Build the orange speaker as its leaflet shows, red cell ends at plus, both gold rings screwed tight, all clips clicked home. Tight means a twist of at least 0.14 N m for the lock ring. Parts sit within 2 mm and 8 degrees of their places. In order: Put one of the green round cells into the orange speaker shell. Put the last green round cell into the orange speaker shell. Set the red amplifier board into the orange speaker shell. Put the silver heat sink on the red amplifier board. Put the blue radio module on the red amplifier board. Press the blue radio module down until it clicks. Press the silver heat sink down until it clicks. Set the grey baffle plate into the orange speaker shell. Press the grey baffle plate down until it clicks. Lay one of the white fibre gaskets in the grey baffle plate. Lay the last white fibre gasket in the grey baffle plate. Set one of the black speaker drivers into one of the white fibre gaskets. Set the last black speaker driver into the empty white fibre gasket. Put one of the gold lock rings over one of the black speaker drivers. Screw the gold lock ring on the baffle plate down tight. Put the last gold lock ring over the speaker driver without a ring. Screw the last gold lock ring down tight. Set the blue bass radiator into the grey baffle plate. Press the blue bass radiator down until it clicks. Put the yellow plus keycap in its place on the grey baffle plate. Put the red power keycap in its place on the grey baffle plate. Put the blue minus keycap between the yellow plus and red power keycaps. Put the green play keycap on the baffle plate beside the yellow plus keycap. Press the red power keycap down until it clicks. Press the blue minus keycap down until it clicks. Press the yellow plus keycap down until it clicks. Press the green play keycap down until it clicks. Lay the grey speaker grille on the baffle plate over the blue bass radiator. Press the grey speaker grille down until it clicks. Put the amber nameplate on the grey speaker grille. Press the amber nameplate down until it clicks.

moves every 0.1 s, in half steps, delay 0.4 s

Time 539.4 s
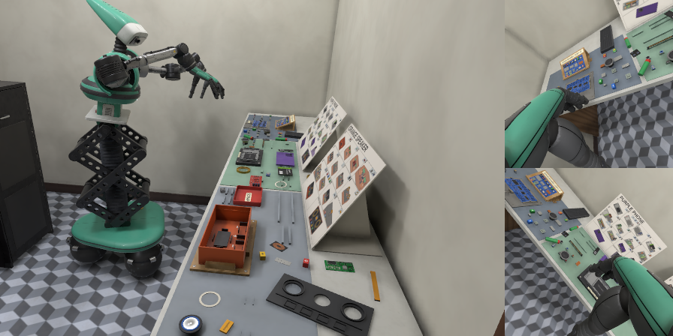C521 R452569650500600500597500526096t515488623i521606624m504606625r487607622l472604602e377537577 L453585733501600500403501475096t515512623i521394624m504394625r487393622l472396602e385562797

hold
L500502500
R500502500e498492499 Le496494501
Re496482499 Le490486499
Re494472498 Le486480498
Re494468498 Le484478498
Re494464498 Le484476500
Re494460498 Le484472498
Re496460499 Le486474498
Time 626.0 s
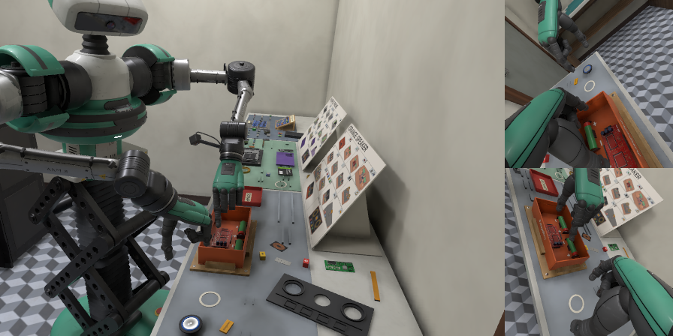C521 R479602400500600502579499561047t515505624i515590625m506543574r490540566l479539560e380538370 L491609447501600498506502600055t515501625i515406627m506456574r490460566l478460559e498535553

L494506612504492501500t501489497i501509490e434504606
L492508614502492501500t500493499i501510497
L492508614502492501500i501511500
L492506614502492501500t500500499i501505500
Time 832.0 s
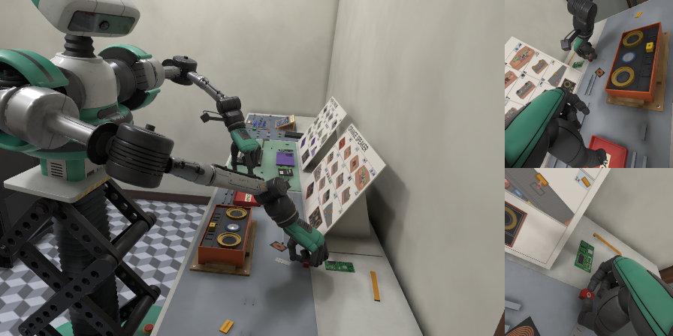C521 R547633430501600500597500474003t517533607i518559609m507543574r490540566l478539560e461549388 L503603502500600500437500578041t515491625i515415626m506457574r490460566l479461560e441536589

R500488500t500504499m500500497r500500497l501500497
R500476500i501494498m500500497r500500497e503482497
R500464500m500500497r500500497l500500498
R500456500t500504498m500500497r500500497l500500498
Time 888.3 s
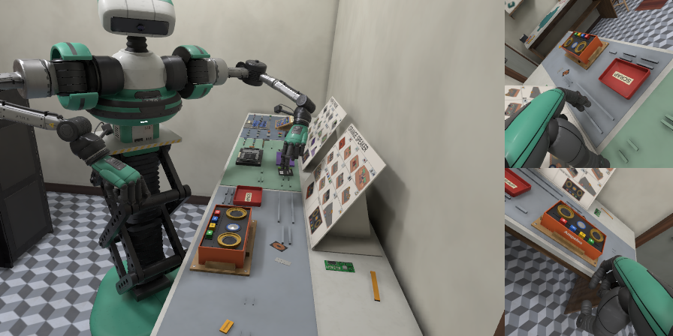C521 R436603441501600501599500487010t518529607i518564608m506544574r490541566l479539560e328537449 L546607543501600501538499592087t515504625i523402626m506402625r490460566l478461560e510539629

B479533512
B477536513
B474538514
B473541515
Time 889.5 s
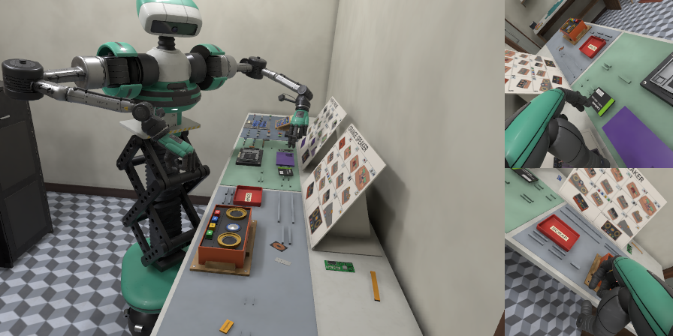C521 R459602496500600501600500498010t518529607i518564608m506544574r490541566l479539560e351537490 L557607610501600501527499596087t515504625i523402626m506402625r490460566l478461560e512539689

B475539514
B476536513
B478533513
B480530511
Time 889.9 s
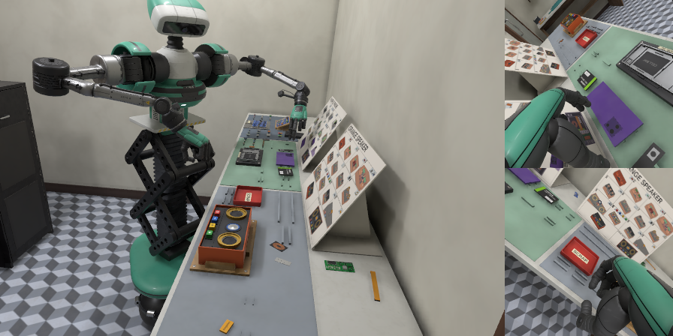C521 R467602520500600500600500503010t518529607i518564608m506544574r490541566l479539560e360537509 L560607639501600501523499597087t515504625i523402626m506402625r490460566l478461560e511539716

B483527510
B485523508
B488519507
B491515505
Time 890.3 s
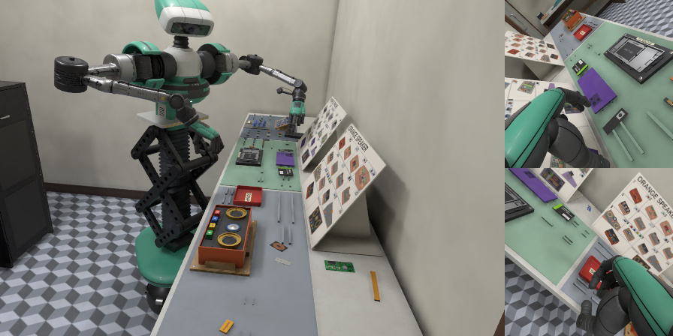C521 R473602540500600500600500506010t518529607i518564608m506544574r490541566l479539560e366537525 L561607662501600501519499598087t515504625i523402626m506402625r490460566l478461560e509539738

B494510504
B496505502
hold
hold
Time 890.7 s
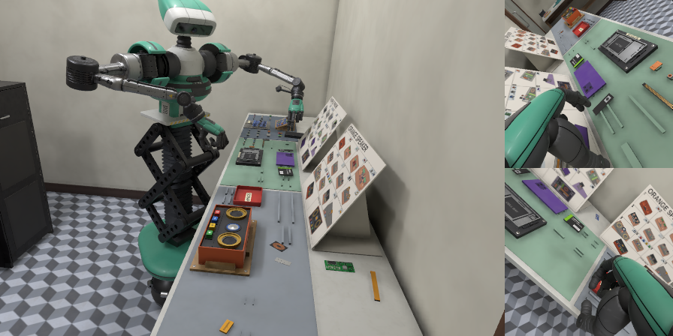C521 R476602552500600500600500509010t518529607i518564608m506544574r490541566l479539560e370537535 L561607676501600501517499599087t515504625i523402626m506402625r490460566l478461560e507539752

hold
hold
hold
hold
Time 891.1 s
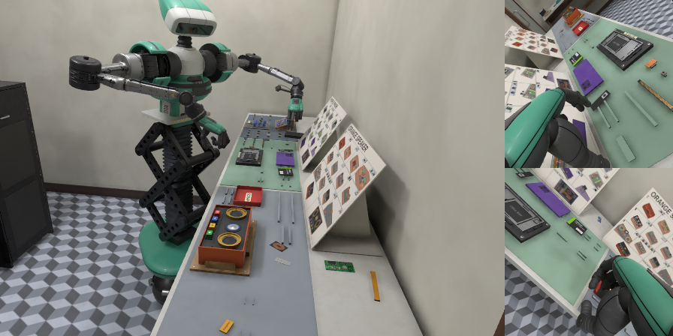C521 R477602554500600500600500509010t518529607i518564608m506544574r490541566l479539560e371537538 L561607679501600501516499599087t515504625i523402626m506402625r490460566l478461560e506539756

hold
hold
L505508535
L514518572499500502500
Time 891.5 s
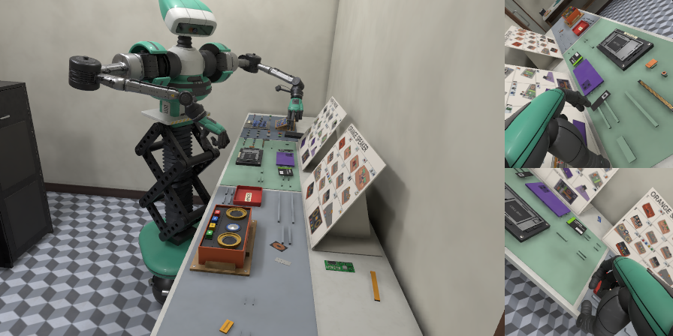C521 R477602554500600501600500509010t518529607i518564608m506544574r490541566l479539560e371537538 L561607679501600501516499599087t515504625i523402626m506402625r490460566l478461560e507539755

L517526598
L517528606499500502500
L518528609
L521528605499500502500
L531526598
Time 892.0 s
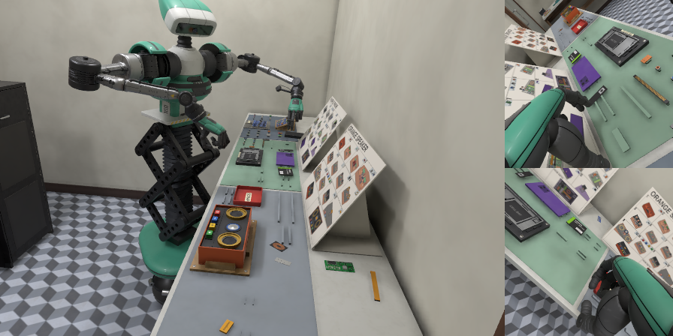C521 R477602554500600501600500509010t518529607i518564608m506544574r490541566l479539560e371537538 L562609686500600501516499599087t515504625i523402626m506402625r490460566l478461560e504539757

L545524587
L563518559501500502500
L576508527
L572500503
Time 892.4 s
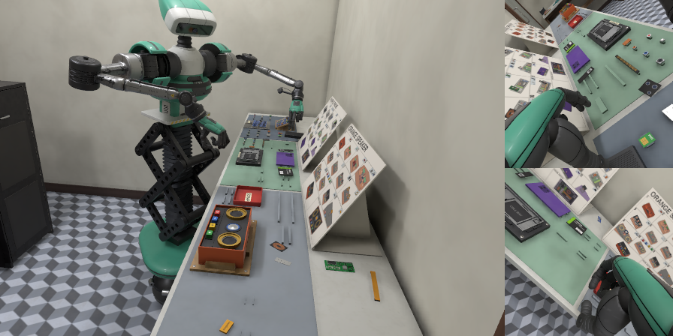C521 R477602554500600501600500509010t518529607i518564608m506544574r490541566l479539560e371537538 L566615708499600500516500599087t515504625i523402626m506402625r490460566l478461560e501540759

L557500497
L532500496501500498500
hold
hold
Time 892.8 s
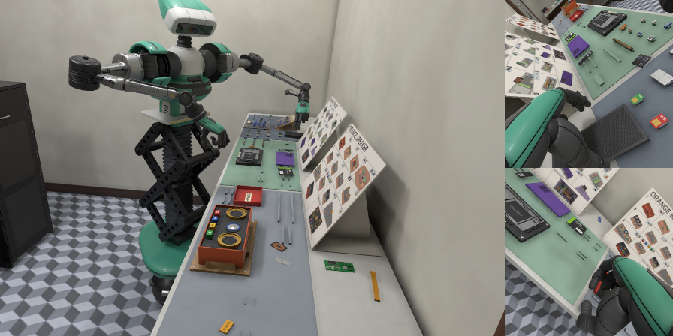C521 R477602554500600500600500509010t518529607i518564608m506544574r490541566l479539560e371537538 L576618721497600500516501599087t515504625i523402626m506402625r490460566l478461560e511539752

hold
L503524505497486503500
L504548507493476504500
L502554507493482504500e508526486
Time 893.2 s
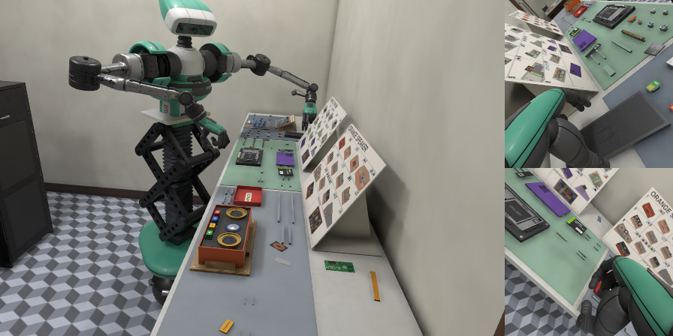C521 R477602554500600501600500509010t518529607i518564608m506544574r490541566l479539560e371537538 L586619721497600500516500599087t515504625i523402626m506402625r490460566l478461560e518539745

L501542502498492501500e505526489
L500524500
L500506500
hold
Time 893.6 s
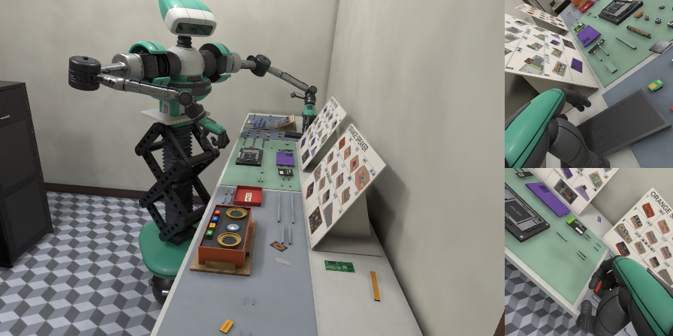C521 R477602554500600501600500509010t518529607i518564608m506544574r490541566l479539560e371537538 L586622721496600498510502599087t515504625i523402626m506402625r490460566l478461560e519541744

hold
Lt500498500i500501500m500503500
Lt500496500i500504500m500505500
Lt500496500m500505500
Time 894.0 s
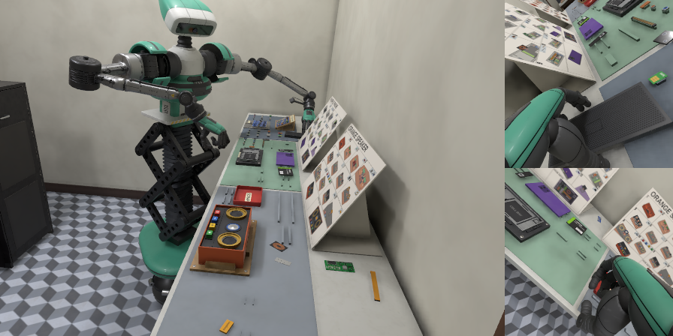C521 R477602554500600501600500509010t518529607i518564608m506544574r490541566l479539560e371537538 L586629721495600496504504600087t515504625i523402626m506402625r490460566l478461560e520545742

Lt500496500i500503500m500505500
Lt500496500i500503500m500505500
Lt500496500i500503500m500505500
Lt500496500i500503500m500505500
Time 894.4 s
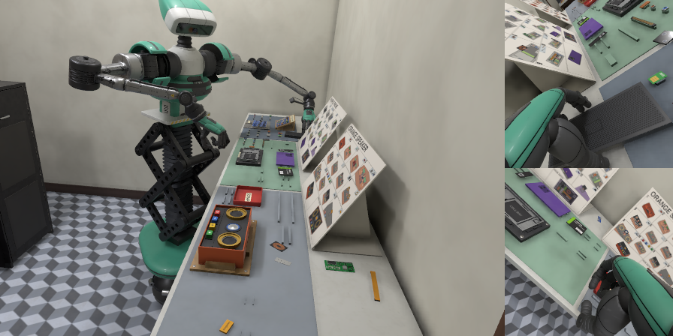C521 R477602554500600501600500509010t518529607i518564608m506544574r490541566l479539560e371537538 L586629722495600496504504600082t515501625i523405626m506405625r490460566l478461560e520545742

Lt500501500i500503500m500501500
Li500503500
Li500503500m500499500
Li500503500
Lt500501500i500503500
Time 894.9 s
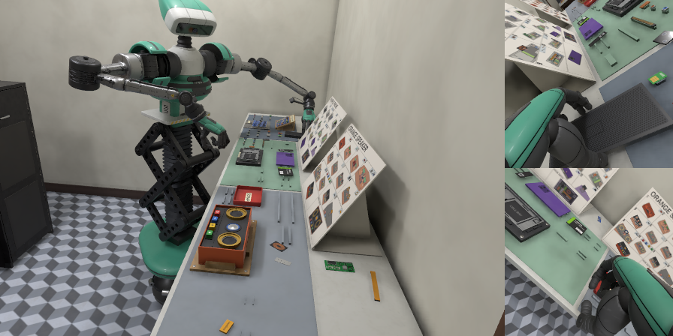C521 R477602554500600501600500509010t518529607i518564608m506544574r490541566l479539560e371537538 L586629721495600496504504600072t515497625i523410626m506410625r490460566l478461560e520545742

Li500499500
Lt500495500i500501500m500503500
Lt500488501i500503500m500506500r500500497l501500498
Lt500484500i500506500m500508499
Li500506500r500500497l501499497
L500494500i500508500m500507499r500500497l501499497
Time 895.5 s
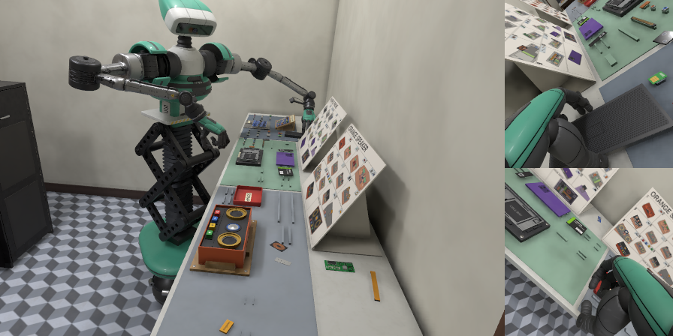C521 R477602554500600501600500509010t518529607i518564608m506544574r490541566l479539560e371537538 L586629722495600496504504600074t515500625i523413626m506410625r490460566l478461560e520545742

L498484499t501487500m500507500
L497462497t501486499m500509499r500500497l500500498
L490442499498500499500i500505499m500510499r500500497l500500498
L449448505498500501500
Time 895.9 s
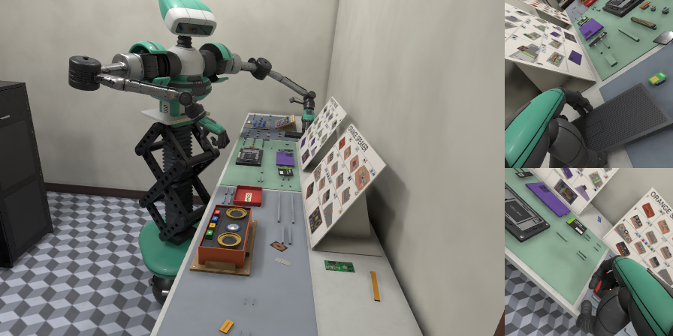C521 R477602554500600501600500509010t518529607i518564608m506544574r490541566l479539560e371537538 L586629722495600496504504600068t515495625i524413626m506412625r490460563l479461557e520545742

L403470507t500486499i499506499m500511498r500499497l500499498
L378486508
L373494509e387482566
L374498507m500510499r500499499l500499498
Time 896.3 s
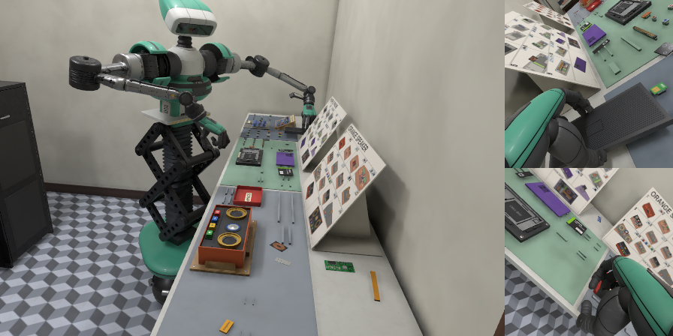C521 R477602554500600501600500509010t518529607i518564608m506544574r490541566l479539560e371537538 L586622721495600495504505600064t516493625i524417626m506412625r490460560l479460554e517541746

L379500494
L399496458499496502500
L427490418500492500500r500499499
L455488392500490500500
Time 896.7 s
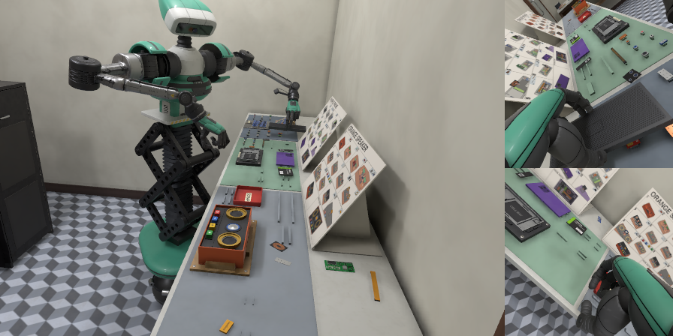C521 R477602554500600501600500509010t518529607i518564608m506544574r490541566l479539560e371537538 L560618723495600495504505600064t515493624i524417625m506413625r490459557l478459552e496536762

L472488381499488502500
L480486376499488502500
L482486377500488500500
L482486377500488500500
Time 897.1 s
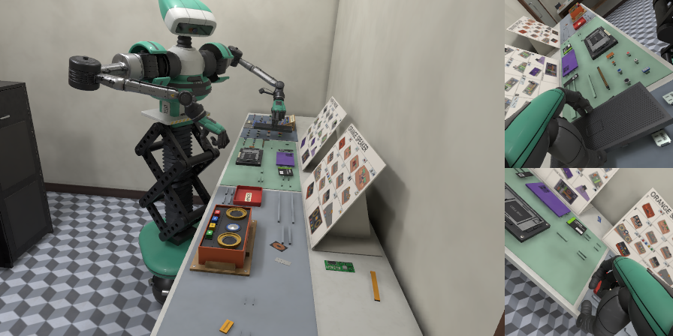C521 R476602554500600501600500509010t518529607i518564608m506544574r490541566l479539560e371537538 L541617712496600495500505600064t515493624i524417625m506413625r490458556l478458551e479532768

L480486376500488500500
L480486376501488498500e567516475
L482486377501486498500e573526468
L484484377500486500500t499486499i500506500m500510498r499499500e582538458
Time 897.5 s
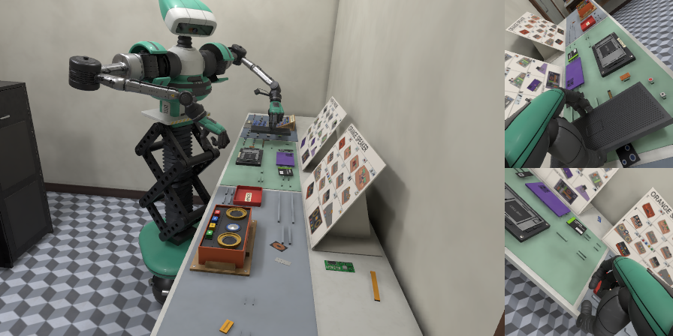C521 R477602554500600500600500509010t518529607i518564608m506544574r490541566l479539560e371537538 L536614686496600495492505600064t515493624i524417625m506413626r490458556l478458551e484529766

L481486379500486500500
L484484377501486498500
L482484377501486498500
L480486376501484498500
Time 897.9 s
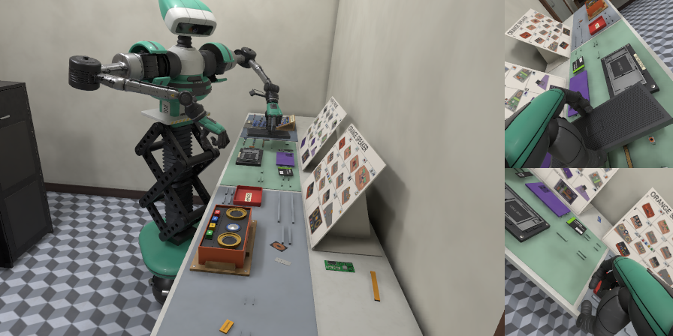C521 R477602554500600500600500509010t518529607i518564608m506544574r490541566l479539560e371536538 L532611660497600495483504598064t515493624i524417625m506413625r490458556l478458551e499532760

L477488378501480498500
L468492381502468499500
L456494387502456499500e554550355
L448498393504446499500e541546341
